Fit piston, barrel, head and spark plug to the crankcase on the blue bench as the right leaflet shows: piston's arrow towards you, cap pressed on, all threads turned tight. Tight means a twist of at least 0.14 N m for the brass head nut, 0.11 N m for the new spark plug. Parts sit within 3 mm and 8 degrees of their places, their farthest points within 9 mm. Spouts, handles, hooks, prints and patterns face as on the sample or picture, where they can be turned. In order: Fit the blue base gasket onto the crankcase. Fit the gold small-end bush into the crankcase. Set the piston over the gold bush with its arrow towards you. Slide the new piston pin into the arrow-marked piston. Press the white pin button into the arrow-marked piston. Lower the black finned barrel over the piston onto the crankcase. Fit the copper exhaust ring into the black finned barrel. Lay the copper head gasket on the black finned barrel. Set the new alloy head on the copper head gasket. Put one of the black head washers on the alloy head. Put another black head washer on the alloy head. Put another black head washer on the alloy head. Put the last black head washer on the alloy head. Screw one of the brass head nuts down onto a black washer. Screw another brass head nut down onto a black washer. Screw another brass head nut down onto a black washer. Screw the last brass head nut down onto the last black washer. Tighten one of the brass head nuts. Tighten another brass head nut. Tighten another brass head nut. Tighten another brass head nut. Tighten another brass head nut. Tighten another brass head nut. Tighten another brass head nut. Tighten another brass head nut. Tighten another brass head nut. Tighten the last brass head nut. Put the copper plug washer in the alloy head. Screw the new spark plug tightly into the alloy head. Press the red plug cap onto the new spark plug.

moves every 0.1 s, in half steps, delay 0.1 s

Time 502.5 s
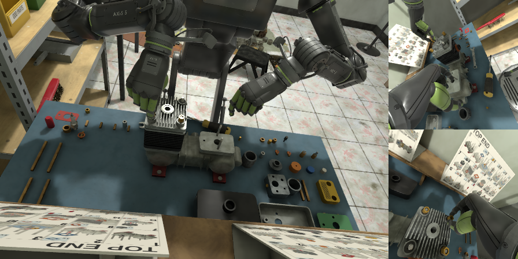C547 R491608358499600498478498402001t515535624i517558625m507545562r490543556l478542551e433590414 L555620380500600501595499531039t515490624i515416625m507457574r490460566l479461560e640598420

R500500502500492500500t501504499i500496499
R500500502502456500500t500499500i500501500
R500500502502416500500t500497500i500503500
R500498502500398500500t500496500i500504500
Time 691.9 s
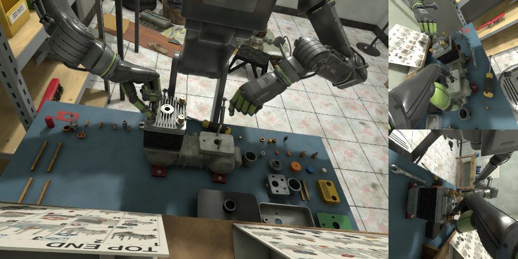C547 R491609358548575455568500573000t509540623i518553624m506545563r490543555l478542550e417573424 L555620381500600501595499531039t515490624i515416625m507457574r490460566l479461560e640598419

hold
hold
hold
hold
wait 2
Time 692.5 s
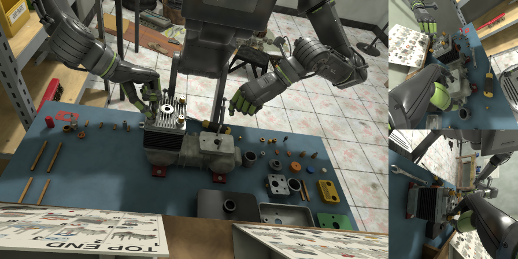C547 R491609358548575455568500573000t509540623i517553624m506545563r490543555l478542550e417573424 L555620380500600501595499531039t515490624i515416625m507457574r490460566l479461560e640598419

hold
hold
hold
hold
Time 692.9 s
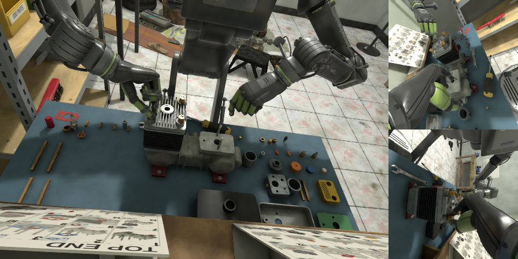C547 R491609358548575455568500573000t509540623i517553624m506545563r490543555l478542550e417573424 L555620381500600501595499531039t515490624i515416625m507457574r490460566l479461560e640598419

hold
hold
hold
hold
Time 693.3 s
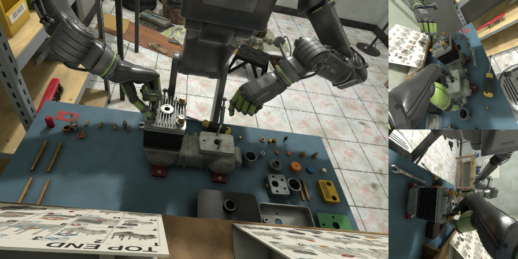C547 R491609359548575455568500573000t509540623i517553624m506545563r490543555l478542550e417573424 L555620381500600501595499531039t515490624i515416625m507457574r490460566l479461560e640598419

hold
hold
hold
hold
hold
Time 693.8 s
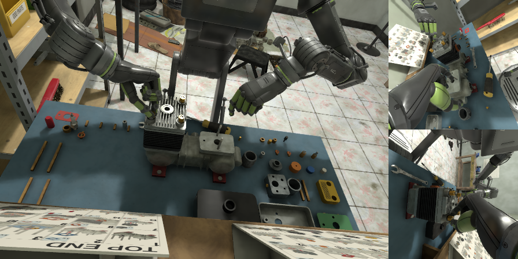C547 R492609359548575455568500573000t509540623i517553624m506545563r490543555l478542550e417573424 L555620381500600501595499531039t515490624i515416625m507457574r490460566l479461560e640598419

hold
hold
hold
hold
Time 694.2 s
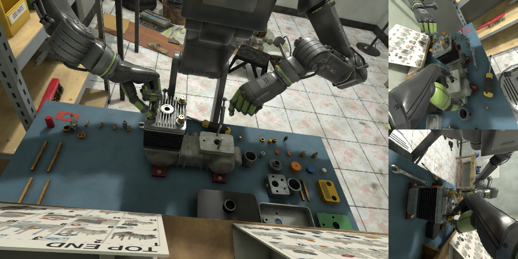C547 R491609359548575455568500573000t509540623i517553624m506545563r490543555l478542550e417573424 L555620381500600501595499531039t515490624i515416625m507457574r490460566l479461560e640598419

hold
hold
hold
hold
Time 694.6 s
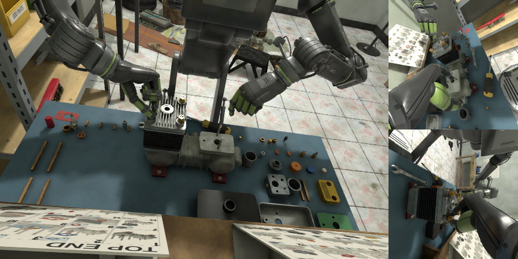C547 R491609359548575455568499573000t508540623i517553624m506545563r490543555l478542550e417573424 L555620381500600501595499531039t515490624i515416625m507457574r490460566l479461560e640598419

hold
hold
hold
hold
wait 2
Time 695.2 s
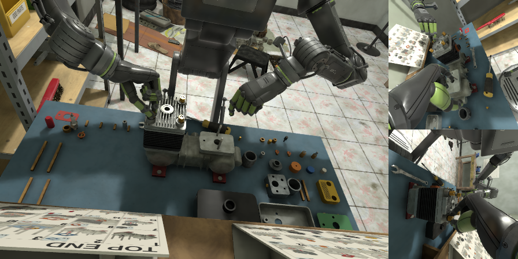C547 R491609359548575455568499573000t508540623i517553623m506545563r490543555l478542550e417573424 L555620381500600501595499531039t515490624i515416625m507457574r490460566l479461560e640598419

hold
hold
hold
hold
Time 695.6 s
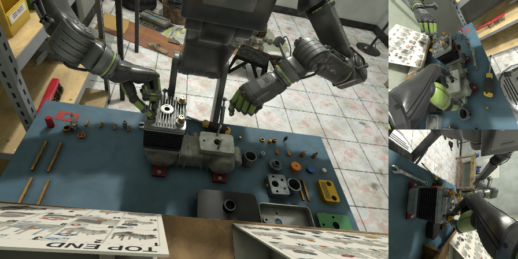C547 R491609359548575455568499573000t508540623i517553623m506545563r490543555l478542550e417573424 L555620381500600501595499531039t515490624i515416625m507457574r490460566l479461560e640598419

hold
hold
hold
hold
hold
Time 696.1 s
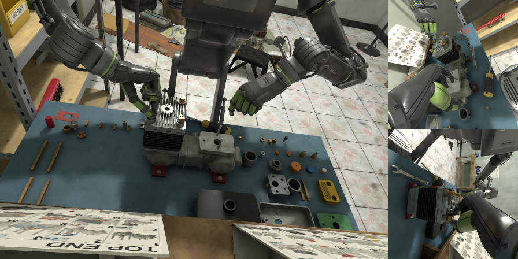C547 R491609359548575455568499573000t508540623i517553623m506545563r490543555l478542550e417573424 L555620381500600501595499531039t515490624i515416625m507457574r490460566l479461560e640598419

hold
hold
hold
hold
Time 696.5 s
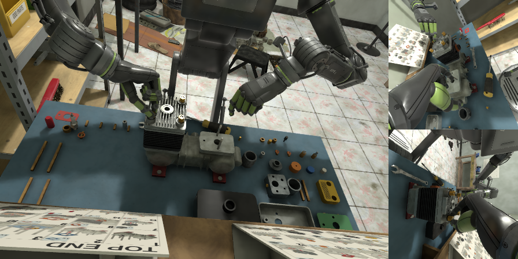C547 R491609359548575455568499573000t508540623i517553623m506545563r490543555l478542550e417573424 L555620381500600501595499531039t515490624i515416625m507457574r490460566l479461560e640598419

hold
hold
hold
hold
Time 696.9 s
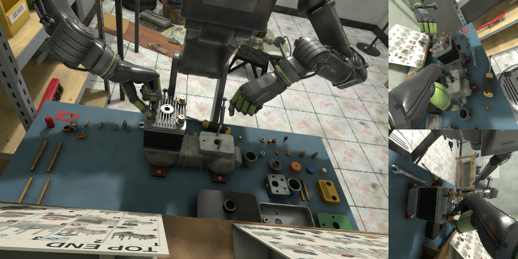C547 R491609359548575455568499573000t508540623i517553623m506545563r490543555l479542550e417573424 L555620381500600501595499531039t515490624i515416625m507457574r490460566l479461560e640598419

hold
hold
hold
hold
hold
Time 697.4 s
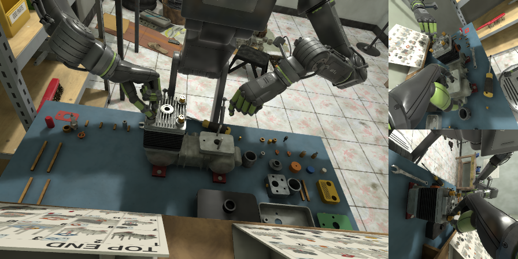C547 R491609359548575455568499573000t508540623i517553623m506545563r490543555l479542550e417573424 L555620381500600501595499531039t515490624i515416625m507457574r490460566l479461560e640598419

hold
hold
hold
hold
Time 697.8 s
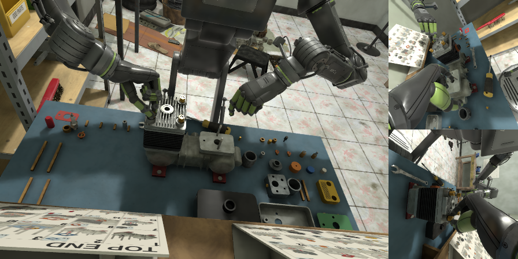C547 R491609359548575455568499573000t508540623i517553623m506545563r490543555l479542550e417573424 L555620380500600501595499531039t515490624i515416625m507457574r490460566l479461560e640598419

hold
Rt510527488i504479489
Rt504512496i501490496
Rt500499500i500501500
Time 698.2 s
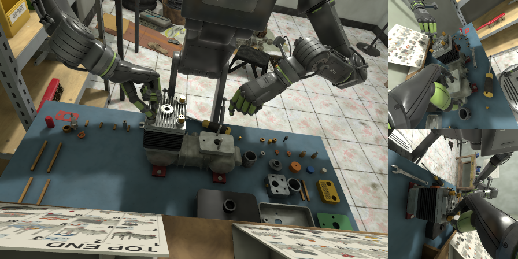C547 R491609359548575455568499573000t508540623i517553623m506545563r490543555l479542550e417573424 L555620381500600501595499531039t515490624i515416625m507457574r490460566l479461560e640598419

Rt500498500i500502500
Rt501496500i500503500
Rt503490500i499508500m500499504r500499503l500498503
Rt505492501i499509501m500498507r500497506l501497505
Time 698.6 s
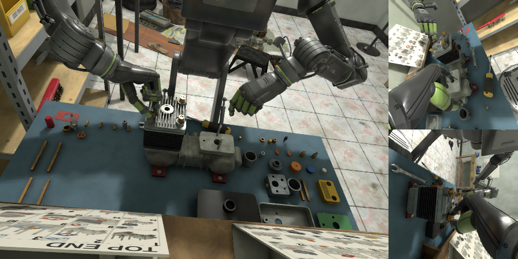C547 R492609358548575455569500573000t507537623i517557624m506545563r490543555l478542550e417573424 L555620380500600501595499531039t515490624i515416625m507457574r490460566l479461560e640598419

Rt505494501i499505501m500498507r500498508l500498506
Rt504498501i499502501m500500506l500499505
R501500506500496500500m500501505r500500504l500500504
R498500502500474498500i499501500
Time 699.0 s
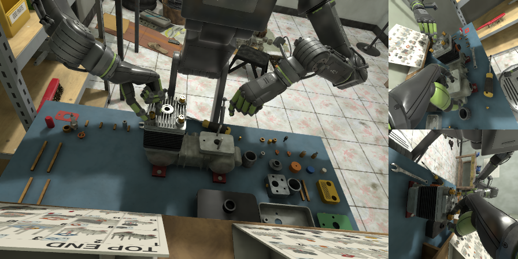C547 R492609358548575455568500573010t514528624i516564625m507543571r490540564l478539558e417573424 L555620380500600501595499531039t515490624i515416625m507457574r490460566l479461560e640598419

R494498501500452498500t501500500
R493496497499442496500r500500501
R495496497501444496500e549498437
R500496500502466498500
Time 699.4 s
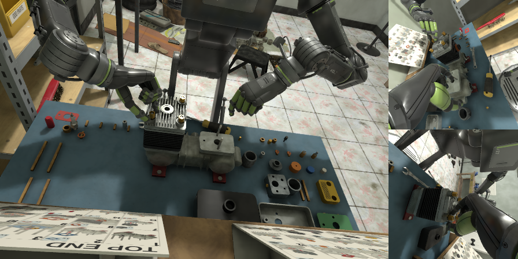C547 R490609358563573474540499592011t515528624i515565625m507543574r490540566l478540559e425574413 L555620380500600501595499531039t515490624i515416625m507457574r490460566l479461560e640598419

R502494502500488500500
hold
hold
R500498500500480500500t500505500i500496500
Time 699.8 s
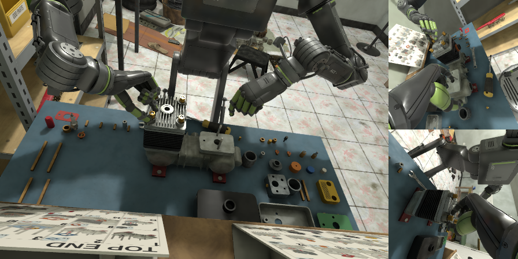C547 R491608358566573481530498595011t515528624i515565625m507543574r490540566l478540559e427574411 L555620381500600501595499531039t515490624i515416625m507457574r490460566l479461560e640598420

R497498496500464500500
R501496496500474500500t500505500i500496500
Rt500505500i500496500
Ri500496500
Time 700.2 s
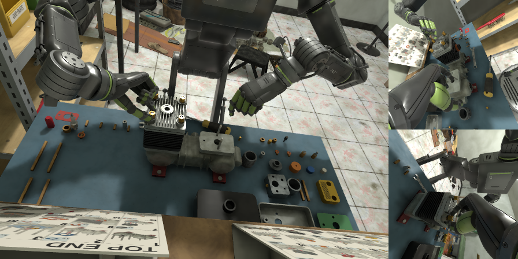C547 R490608358569572493513498599004t515534624i515561625m507543574r490540566l478540559e433574405 L556620380500600501595499531039t515490624i515416625m507457574r490460566l479461560e640598419

Rt501509497i501491497
Rt503528487i505473487m500500498r500500498l501500498
Rt506541476i508462476m500500497r500500497
Rt505538478i507465479m500500497l501500497
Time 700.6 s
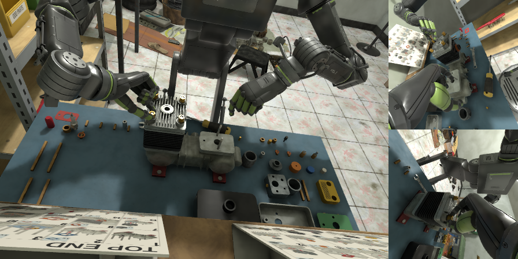C547 R490608358568572492513498599000t515536624i516558625m507544573r490540565l479540558e433574405 L555620380500600501595499531039t515490624i515416625m507457574r490460566l479461560e640598420

R499498504t505538479i507464479m500500497r500500497
R499498506498512500500t505536480i507465479m500500497r500500497l500500498
R502498508498526500500t505534482i507467481m500500497l500500498
R504500507500532500500t504531485i506470485m500500497r499500497l500500498
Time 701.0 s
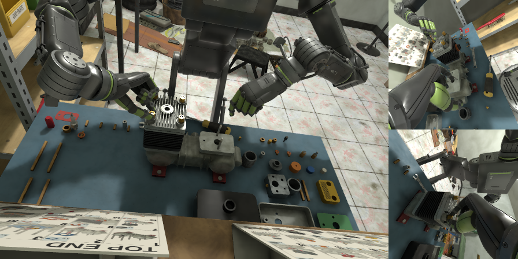C547 R490608358568573488520499598000t515537624i516558625m507544569r491540561l479540555e429574409 L556620380500600501595499531039t515490624i515416625m507457574r490460566l479461560e640598420

R503500506500532500500t504529487i505473487m500500497l500501498
R505500505500530500500t505528488i505476489m500500497r500501497l500501498
R505500505500528500500t506526489i504478490m500500497l500501498e473494530
R504500501500518500500t506525489i504480491m500501498r500501498l500501498
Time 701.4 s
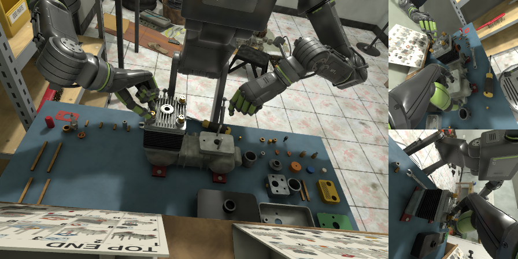C547 R491608358563573473542498591000t513535624i516556624m507544565r490541558l478541553e423574416 L555620381500600501595499531039t515490624i515416625m507457574r490460566l479461560e640598419

Rt506525490i503482492r500501499
Rt507524490m500501499
Rt508526489i504480492r499502499
R504498501498504498500t507527488i504479491
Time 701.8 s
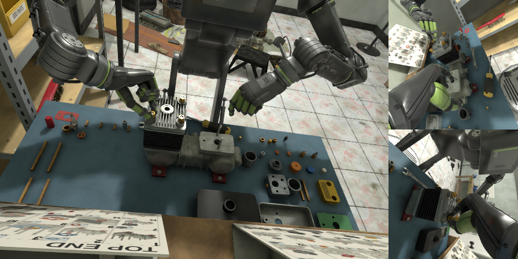C547 R491609358561573470546498589001t513535624i516557624m507545563r490542556l478542551e422574416 L555620380500600501595499531039t515490624i515416625m507457574r490460566l479461560e640598419

R504498501498516500500t508529487i505477489
R503500504500524500500t507528488i504478490
R503498504500518500500t508527488
hold
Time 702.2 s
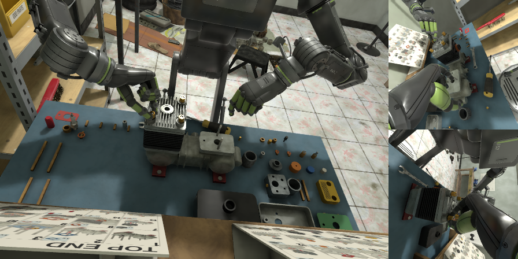C547 R491608358557573462557498582001t512535624i518557625m507545563r490543556l478542551e419574420 L555620381500600501595499531039t515490624i515416625m507457574r490460566l479461560e640598419

hold
Rt508527488
Rt508526488i503479490
Rt508527488
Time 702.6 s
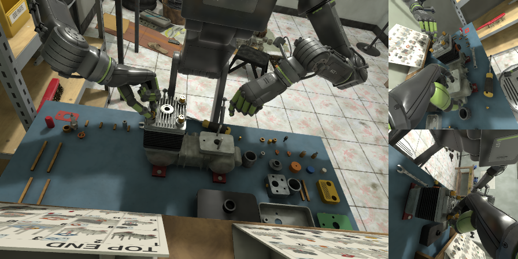C547 R491609358557573462557498582000t513538623i517554624m507545563r489543556l478542551e419574420 L555620380500600501595499531039t515490624i515416625m507457574r490460566l479461560e640598419

Rt506521491i502484493
Rt503508498i502494498
R502498500t501500500i501501500
Rt501498499i501503500
Rt501496499i500505500
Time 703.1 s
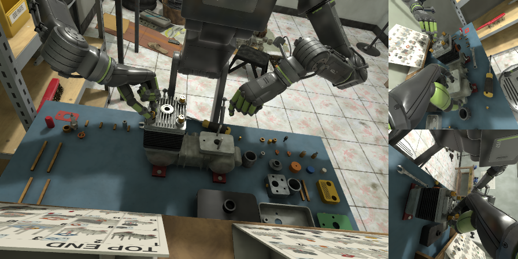C547 R491609358557573462557498582000t513537624i517556624m507545563r489543556l478542551e419574420 L555620381500600501595499531039t515490624i515416625m507457574r490460566l479461560e640598419

Rt501491500i499509501m500499505r500498504l500499504
Rm499499506r500499505l501498505
Rt501495501i498504501m499500506r500499505l501498506
R501498504500498498500i499502501m500500506r500499505l501499504
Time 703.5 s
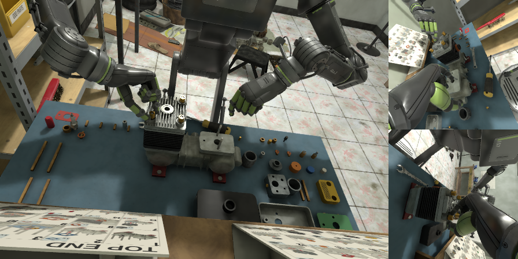C547 R491609358557573462557498582011t514528624i517564625m506544568r490542560l478540555e419574420 L555620380500600501595499531039t515490624i515416625m507457574r490460566l479461560e640598419

R498500502496484491500i499501500m500500505r500499505l501500503
R496500501493470485500m500500502r500499503l500500502
R496500499492464481500m500500502r500500502
R498500498494462479500
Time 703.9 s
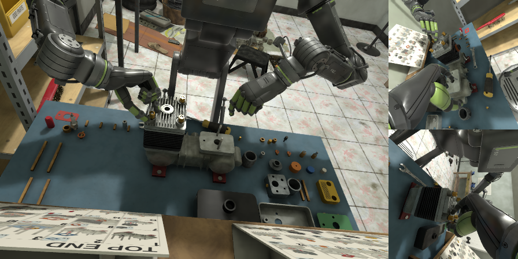C547 R491609358566568467547497588013t515527624i516566625m506544573r490540565l479539559e421576418 L555620381500600501595499531039t515490624i515416625m507457574r490460566l479461560e640598419

R497502496494462479500
R497500496496466480500
R500500500498478488500
hold
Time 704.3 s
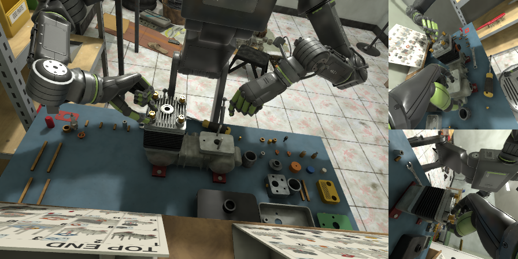C547 R490609358584554487518495598013t515527624i515566625m507544574r490541566l478539560e431579410 L555620380500600501595499531039t515490624i515416625m507457574r490460566l479461560e640598419

hold
hold
R498498502t501505500i500496500
hold
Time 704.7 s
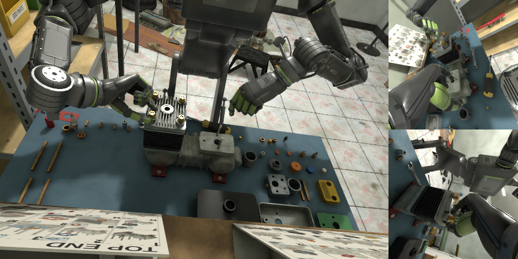C547 R490609358584553488517495599013t515527624i515566625m507544574r490541566l478539560e431579410 L555620381500600501595499531039t515490624i515416625m507457574r490460566l479461560e640598419

Rt500504500i500496500
Rt500504500i500496500
Ri500496500
Rt500504500i500496500
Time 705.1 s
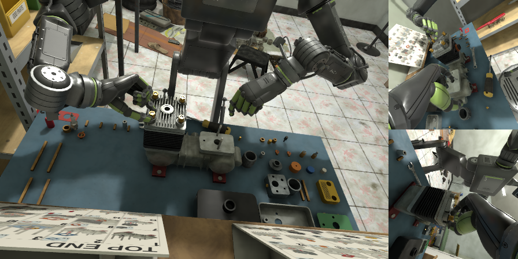C547 R490609358584553488517495598004t515533624i516560625m507544574r490541566l478539560e431579410 L555620380500600501595499531039t515490624i515416625m507457574r490460566l479461560e640598419

Rt499500500i500499500
Rt502522491i504478490m500500499r500500499l500500499
Rt506543475i509459473m500500497r500500497l501500497
Rt510553459i513451457
Rm500500497r500500497l501501497
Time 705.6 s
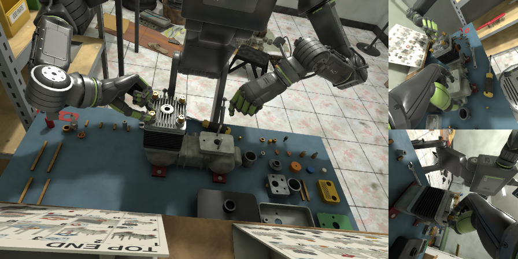C547 R490609358584553488517495598000t515537623i516558624m507544572r490540563l479539557e431579410 L555620380500600501595499531039t515490624i515416625m507457574r490460566l479461560e640598419

R501496504500502502500i513450457m500500497r500500497
R500496510500518502500t510548463i514448457m500500497l500500498
R501496516500534500500t509546464i514446456m500500497r500500497l500500498e455500550
R503496518500540498500e450496559
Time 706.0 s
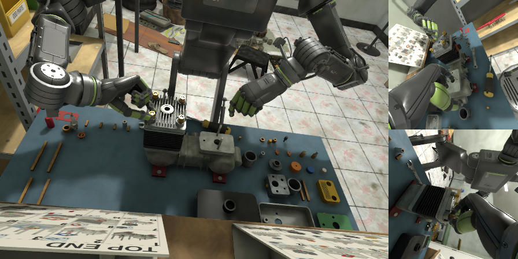C547 R490609357582554480526495596000t515541622i516561624m507544569r490540561l479540555e429580412 L555620380500600501595499531039t515490624i515416625m507457574r490460566l479461560e640598419

R503494516500538500500i514447457m500500497r500501497l500501498
R503494514500524500500t511548463i513448458m500500497l500501498
hold
R502494508500502498500t513549462i513449460m500501497r500501498l500501498
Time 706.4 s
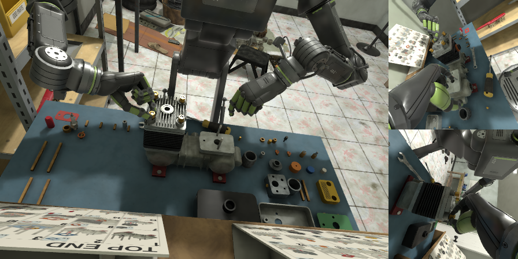C547 R490609358576554463547495588000t513539623i516559623m507544565r490541557l478541552e420579422 L555620380500600501595499531039t515490624i515416625m507457574r490460566l479461560e640598420

hold
hold
R504496507
R505498505
hold
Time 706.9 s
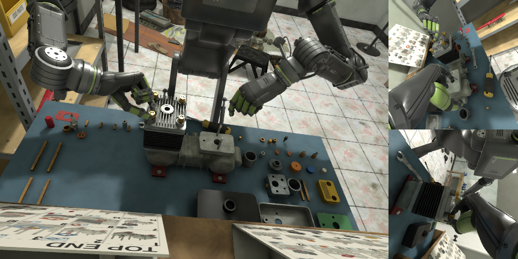C547 R490609358576553463547495588000t513539623i516559623m507545562r490542556l478542551e420579422 L555620380500600501595499531039t515490624i515416625m507457574r490460566l479461560e640598420

hold
hold
R507498507500508502500
R509500506500516500500
hold
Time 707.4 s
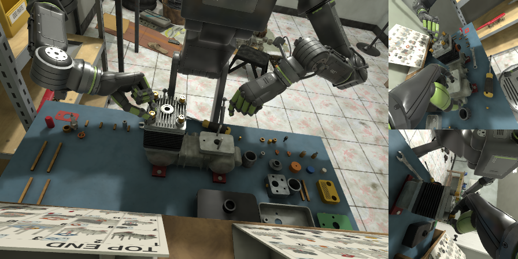C547 R490609358574554460550495586000t513539623i516559623m507545562r490542556l478542551e419579424 L555620380500600501595499531039t515490624i515416625m507457574r490460566l479461560e640598420

R509500504t514549461i513449461r500501500
hold
hold
Rt511543473i509458475
Rt503516494i502484494
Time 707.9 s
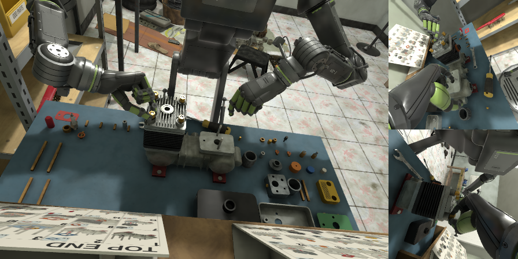C547 R491609358573554458552494585000t513538623i516559623m507545562r490543556l478542551e418579425 L555620380500600501595499531039t515490624i515416625m507457574r490460566l479461560e640598420

Rt500499500i500501500
Rt500499499i500505500
hold
hold
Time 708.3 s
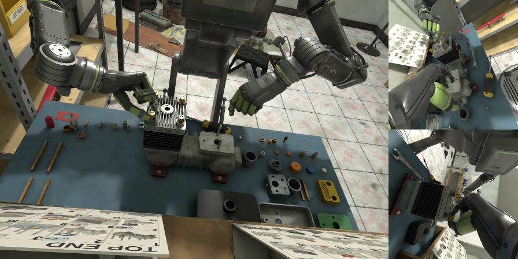C547 R492610358573553458553494585004t512535623i516562623m507545562r490543556l478542551e419579424 L555620380500600501595499531039t515490624i515416625m507457574r490460566l479461560e640598420

Rt501494500i500502501m500499503r500499503l501499503
Rt501494501m500499505r500498504
Rt502495501i499500502m500500506r500499505l501498505
R500498502500500502500i499500502m499500506r500499505l501499504
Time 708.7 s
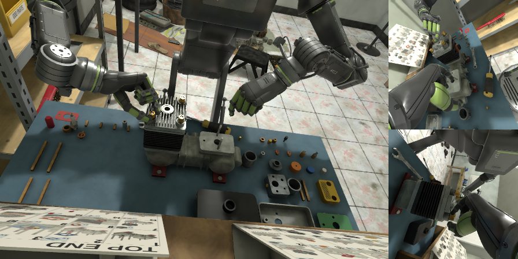C547 R492609358573553458553494585009t513529623i516563624m507544567r490541560l478540554e418579425 L555620380500600501595499531039t515490624i515416625m507457574r490460566l479461560e640598419

R500496502501492506500t502504500i500501501m499500507r500499506l501499505
R500496500502484512500t503520495i502485495m499500503r500500502l501500502
R502496500503482514500t501499500i499501500m500500503r500500502l500500502
R500496500502482512500t500494501
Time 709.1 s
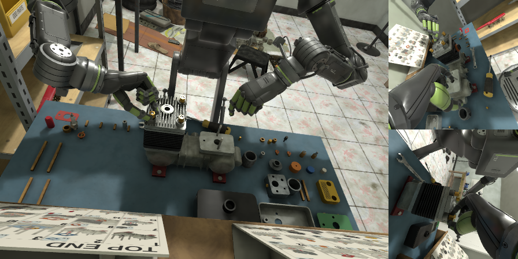C547 R491609358573559465545497589000t515536623i516558623m506544573r491540565l479539558e421578420 L555620380500600501595499531039t515490624i515416625m507457574r490460566l479461560e640598419

R502496498502480512500t500491502l500500501
R502494498501480514500t500497501
R502494500501482514500
R500494502502482512500
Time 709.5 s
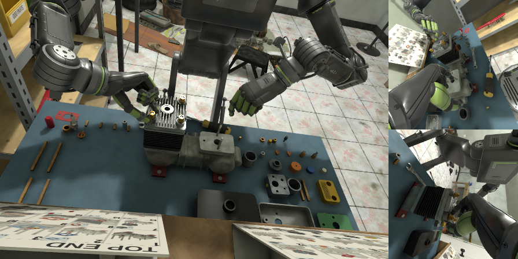C547 R491609358571565475533499594011t515529624i515565625m507544574r491540566l478539559e424577415 L555620380500600501595499531039t515490624i515416625m507457574r490460566l479461560e640598419

R500494502502480512500
R500494500502480512500
R500494500503482514500
R500494500502484512500
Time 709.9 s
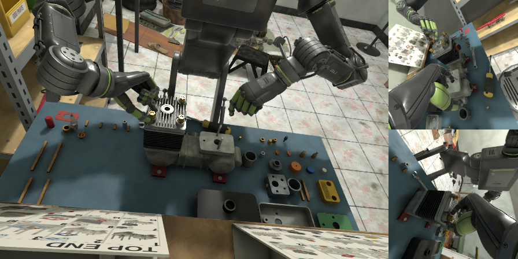C547 R490609358567573488518500598011t515529624i515565625m507544574r491540566l479539559e431574407 L555620380500600501595499531039t515490624i515416625m507457574r490460566l479461560e640598419

R502494500502490508500
R502496502
hold
hold
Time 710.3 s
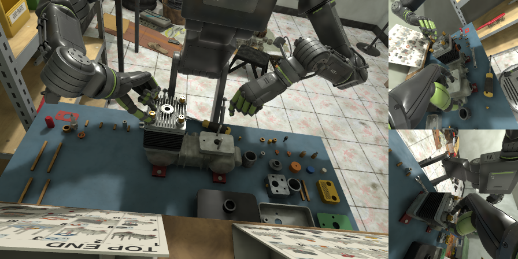C547 R490608358565575491513500599011t515529624i515565625m507544574r491540566l479539559e433573405 L555620380500600501595499531039t515490624i515416625m507457574r490460566l479461560e640598420

hold
R502498502t500505500i500496500
R504498501
Rt500505500i501496500
Rt500504500i501496500
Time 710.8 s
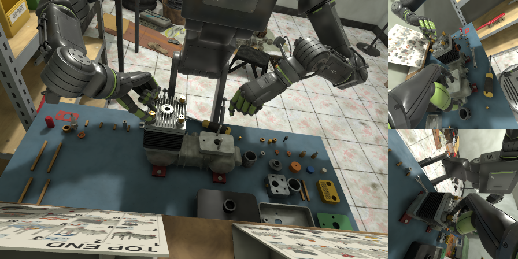C547 R491608358565575491513500599005t515533624i515561625m507544574r491540566l479539559e433573405 L555620380500600501595499531039t515490624i515416625m507457574r490460566l479461560e640598420

Rt500504500i501496500
Rt500501500i500499500
Rt502523490i503478490m500500499r499500499l500500499
Rt506543474i509459473m500500497r499500497l501500497
Rt510554458i513451457r500500497
